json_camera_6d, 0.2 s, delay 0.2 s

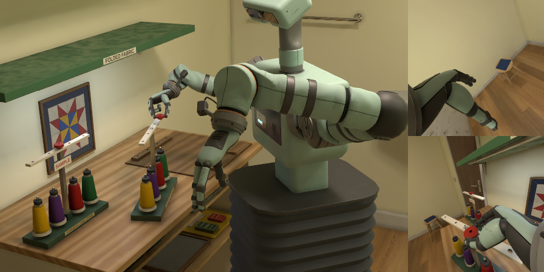R -150 -70 2096, 14 81 -57, -99 8 -13, 14, tips 13 20 105, 13 57 106, 5 38 53. L 12 102 1108, 3 94 34, 46 -32 83, 81, tips 13 10 103, 18 -89 104, 3 -90 105. Base. Camera 948, -3 -94 -34
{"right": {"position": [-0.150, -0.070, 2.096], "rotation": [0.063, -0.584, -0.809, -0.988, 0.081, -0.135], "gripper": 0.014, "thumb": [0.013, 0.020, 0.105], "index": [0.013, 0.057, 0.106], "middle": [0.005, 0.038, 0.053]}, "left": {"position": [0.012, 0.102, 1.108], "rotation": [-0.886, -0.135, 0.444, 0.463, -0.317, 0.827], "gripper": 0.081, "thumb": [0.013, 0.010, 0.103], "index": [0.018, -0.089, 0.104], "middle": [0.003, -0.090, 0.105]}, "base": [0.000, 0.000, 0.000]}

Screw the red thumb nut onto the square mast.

{"right": {"position": [-0.178, -0.055, 2.054], "rotation": [0.153, -0.592, -0.791, -0.952, 0.127, -0.279], "gripper": 0.000, "thumb": [0.014, 0.036, 0.100], "index": [0.015, 0.042, 0.101], "middle": [0.005, 0.038, 0.053]}, "left": {"position": [0.011, 0.102, 1.108], "rotation": [-0.886, -0.136, 0.444, 0.463, -0.317, 0.828], "gripper": 0.081, "thumb": [0.013, 0.010, 0.103], "index": [0.018, -0.089, 0.104], "middle": [0.003, -0.090, 0.105]}, "base": [0.000, 0.000, 0.000]}
